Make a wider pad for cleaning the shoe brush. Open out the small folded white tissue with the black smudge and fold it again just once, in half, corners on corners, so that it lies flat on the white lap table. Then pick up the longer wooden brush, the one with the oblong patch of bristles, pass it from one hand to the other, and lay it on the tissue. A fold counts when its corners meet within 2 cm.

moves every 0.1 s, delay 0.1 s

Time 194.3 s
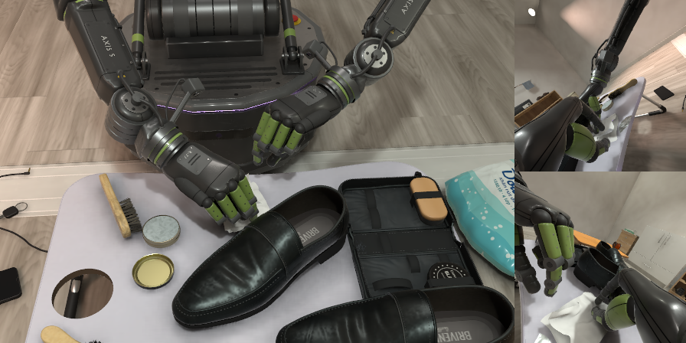C542 R500654395544589492566461436000t515537624i516556625m506544574r490540566l478539559e431586470 L508644417458585469569552551005t515468624i516439625m507456574r490459566l479461560e584577493

Rt501511497i502489496m500500497r500500497 L489494490507499496500t501499500i500501500
Rt501511496i502489496m500500497r500500497l501500497 L486494488509499495500t501495499i501505499m500500499r500500499l500499499
Rt501508497i502492497m500500497r500500497 L486497487508499495500t500501500i500500501m499500500r500501500
Rt500505498i501494498m500500497r500500497l501500498 L486501489504499497500t500496499i500504499m500500499r500500499l500500499
Rt500503499i500496499m500500497r500500497l500500498 L486505491t500493498i501507498m500500497r500500497l500500497
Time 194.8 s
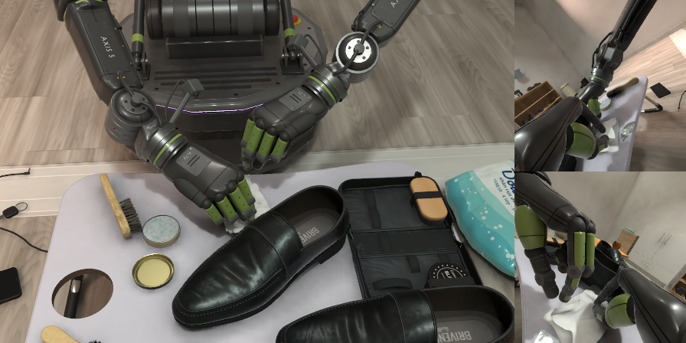C542 R500655395544589492566461436000t516542623i517552624m506544571r490540562l479539556e431586470 L502643412464591479571541557000t516462624i516444625m506456574r490460566l479461559e580569481

Rt500501500i500497499m500500497r500500497l500500498 L488510494t500500501i500499500m500500501r500500501l500500501
Ri500498499m500500497r500501498l500501498 L492512496500500500500i500497501
Rt500500501i500499500l500501499 L499512501t500503501m500500502r500500502l500500502
Rt500499500i499500500m500500501r500501501l500501501 L506510506
Rm500500503r500500502l500500502 L509506509
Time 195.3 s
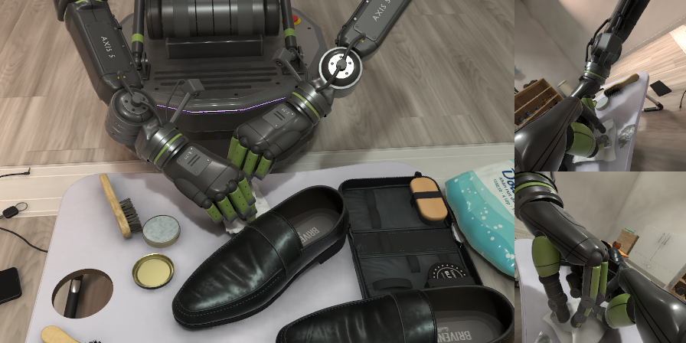C542 R500655395544589492566461436000t515541623i516553625m506544566r490541559l479540553e431586470 L497649409465591480571540558000t515462625i516444625m506456574r490460566l478461560e573572478

Rt500499500i500499500r500500503l500499502 L510501508
Rm500500503r500500503l500499502 L506500506
Rt500498501i500499500m500500503l500499502
Rr500500502
Ri500500499l501500501
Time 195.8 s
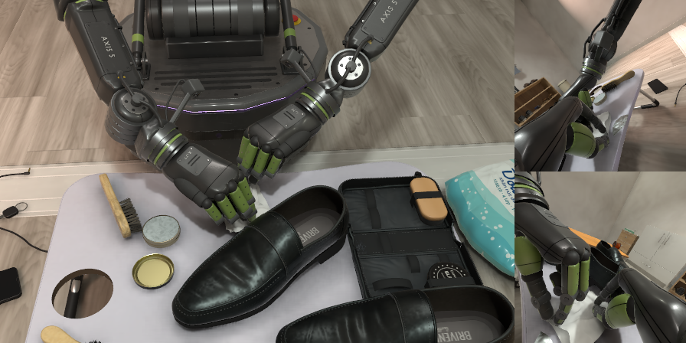C542 R500655395544589492566461436000t515541623i516554625m506544570r491541563l478539556e431586470 L501651412465591480571540558000t515463624i517444625m506456574r490460566l478461560e576574481

Rm500500501l501500501
Ri500501500r499500501
Ri500500501m500500501l500500501 L500500500500501500500
Rt500499500i500498500 L500501500
L500501500
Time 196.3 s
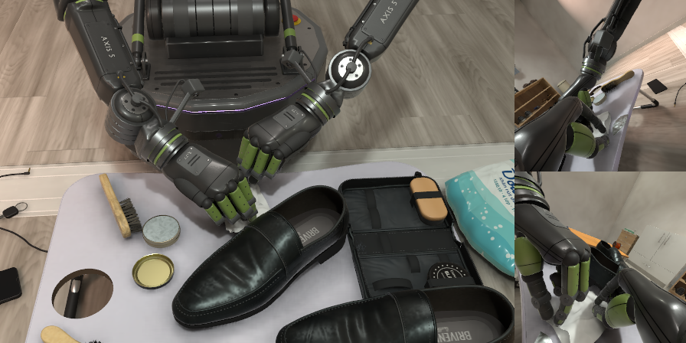C542 R500655395544589492566461436000t515541623i516555626m506544572r490541564l479539558e431586470 L501651412464591480571540558000t515463624i517444625m506456574r490460566l478461560e575574481

Rm500500499l500500499 L499501501
Rt500498501i500499500 L499502501
L500499500
Ri500499500m500500501l501500500
Lt499502500
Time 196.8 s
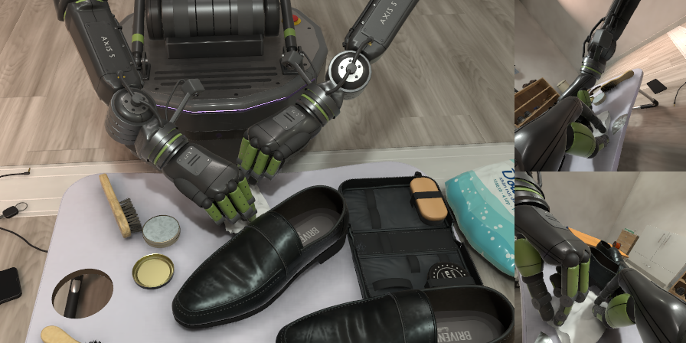C542 R500655395544589492566461436000t515541624i516554626m506544573r490541564l479539558e431586470 L501651412464591480571540558000t515462624i517444625m506456574r490460566l478461560e575574481

hold
Rl500500501
Lt500501501
hold
R500498500t500497501i500501500 L500499501
R499497500m500500501r500500501
R496491501t500497501i500502500l500500501 Lt500502500
R493485504500501500500m500500501
R488486511
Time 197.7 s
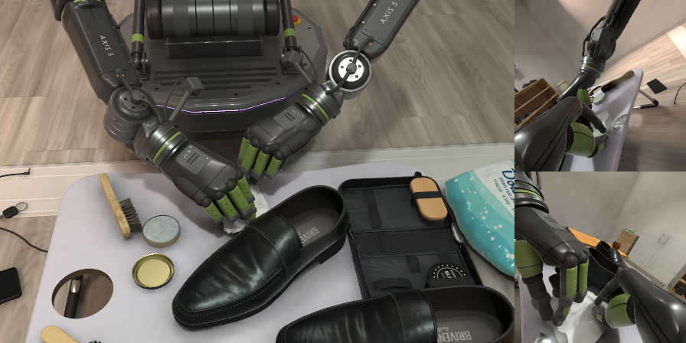C542 R499652395544589491566461436000t515538624i516556626m506544574r490541565l478539559e424586471 L501651412464591480571540558000t515462624i517444625m506456574r490460566l478461560e575574481

R483491519501501501500t500499500
R480495523501502501500l501500500
R481497523
R486504518 Lt500502501
R493509511
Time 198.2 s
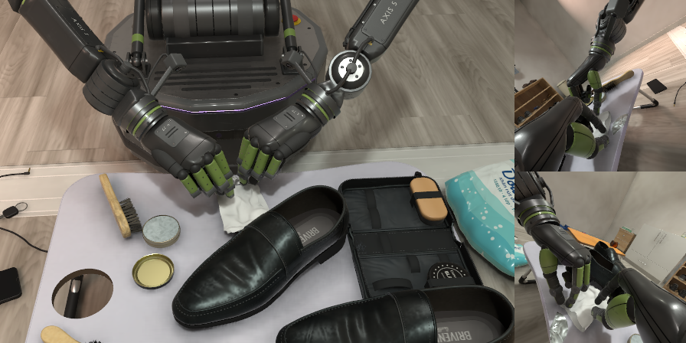C542 R490649404543590491565462434000t515537625i516556626m506544574r490541566l479539559e406586474 L501651412464591480571540558000t515462624i517444625m506456574r490460566l478461560e575574481

R497507505
hold
R500499500500501500500
hold
hold
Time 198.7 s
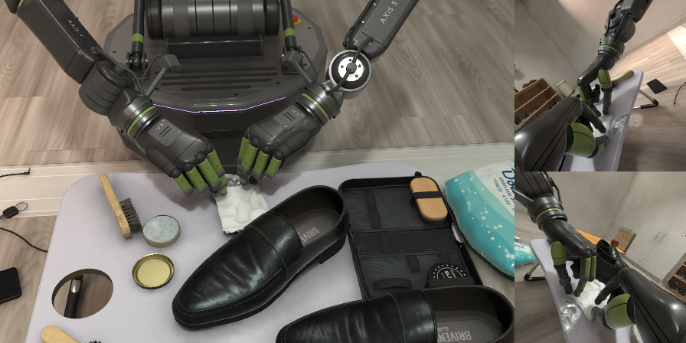C542 R488652407543590491564462433000t515537625i516556626m506544574r490541566l479539559e405588477 L501651412464591480571540558000t515462625i517444625m506456574r490460566l478461560e575574481

R500499500
R500500500 Lt501502500
R500501500
R500502500
R500503500
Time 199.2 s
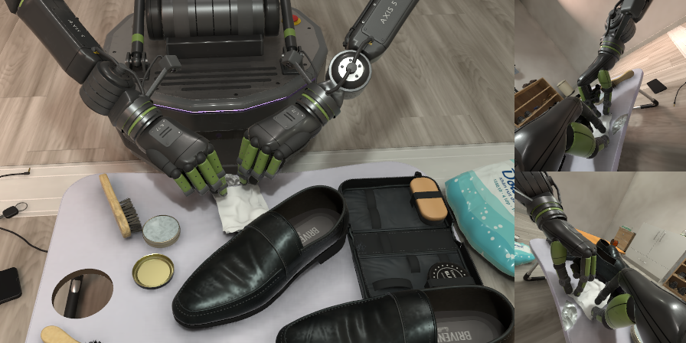C542 R488652407543590491564463433000t515537625i516556626m506544574r490541566l479539559e405588477 L501651412465591480571540558000t515462624i517444625m506456574r490460566l478461560e575574481

R500503500
R500503501
R500502501 Lt500502501
R499503501
R500504500
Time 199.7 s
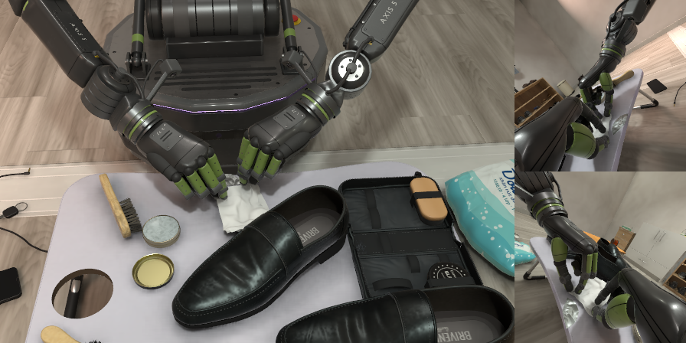C542 R488654407543590491564462433000t515539624i516556626m506544574r490541566l479539559e407589478 L501651412465591480571540558000t515463624i517444625m506456574r490460566l478461560e575574481

R500505500
R500499501t498496501
Rt498494501
Rt498494501
Rt499495501 Lt499502500
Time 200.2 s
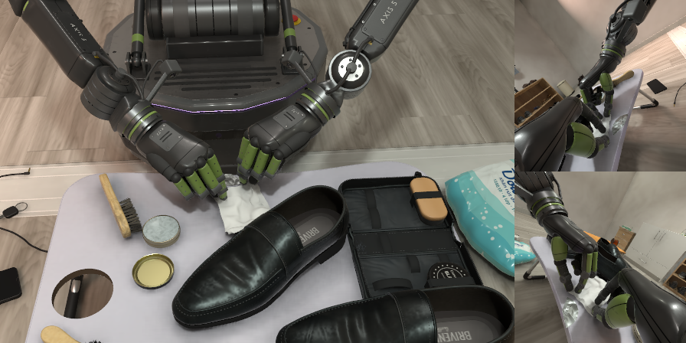C542 R488654407543590491564462433000t515539624i516556626m506544574r490541566l479539559e407589478 L501651412464591480571540558000t515463625i517444625m506456574r490460566l478461560e575574481

Rt499495501
hold
Rt499495502 L500499500
hold
Rt499495502
Rt499494501
R499496501500498502500 L501495500t500501500
R499489501500496505500 L502488500
R497482499499495507500 L507483501t500499500
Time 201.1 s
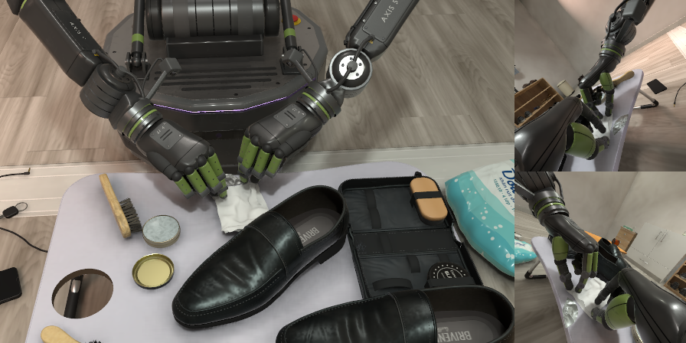C542 R488653407541591492567464435001t514534625i516556626m506544574r490541566l479539559e406588477 L501650412465591480571540558000t515464624i517444625m506456574r490460566l478461560e576573481

R492478497499494509500t501503500 L515481504
R488479497500493510500t501504499 L518482504
R488482497500494509500 L517486504
R491488498500496506500 L511491502
R496494499t500501500 L505495501
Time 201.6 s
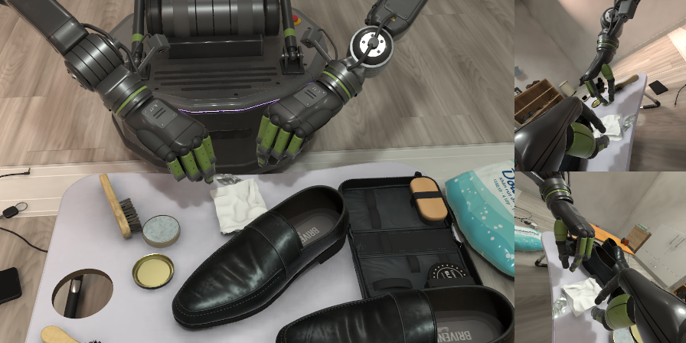C542 R483644405527596494578475443000t515537624i516556626m506544574r490541566l479539559e399576467 L509642414465591480571540558000t515463624i517444625m506456574r490460566l478461560e584566482

R499498500500499501500
hold
hold
Rt500498500i500503500m500500501
Rt499488502i500515503m499501512
Rt499471503i502532503m498510532
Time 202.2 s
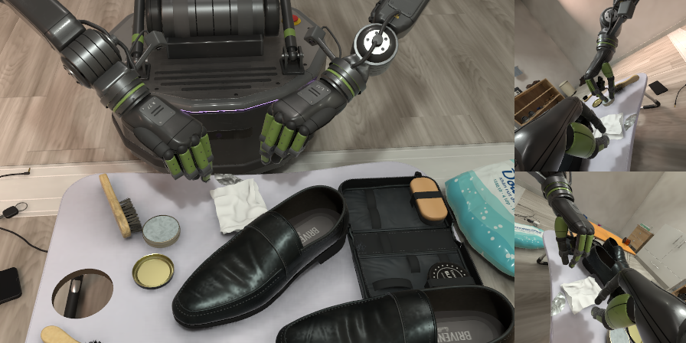C542 R482643405525597495579476444000t515537624i516557626m506544574r490541566l479539559e398574466 L510641414464591480571540558000t515463624i517444625m506456574r490460566l478461560e585565483

Rt500461500i504535500m499539546
Rt501463496i505533495m501559536
Ri506520496m502544517
Rm501524501
Rm500510499
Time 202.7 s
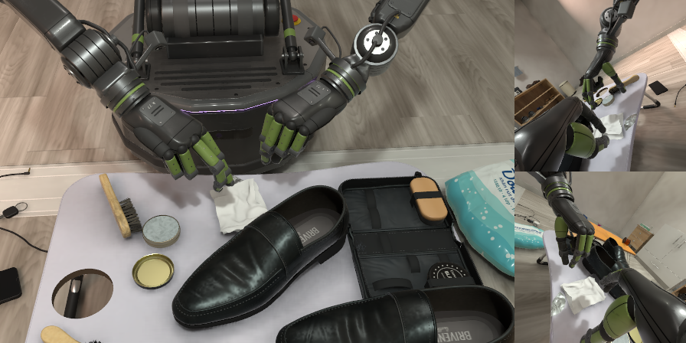C542 R482643405525597495579476444093t515491624i521603625m506596626r490541566l479539559e398574466 L510641414465591480571540558000t515463624i517444625m506456574r490460566l478461560e585565483

Rm500507500
Li499499500
Lt500506501i499491502m500500505
Lt500520503i501476503m499496523
Lt500535501i503464501m497473543
